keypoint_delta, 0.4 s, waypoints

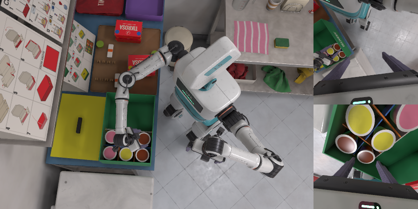R -39 1675 301, 39 90 19, -45 0 89, 84. L 245 1341 167, 0 100 0, 92 0 -39, 128. Base. Camera 1836, 3 96 29, 100 -3 0

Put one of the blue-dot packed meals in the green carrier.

R499461500 L500500500 B500500500
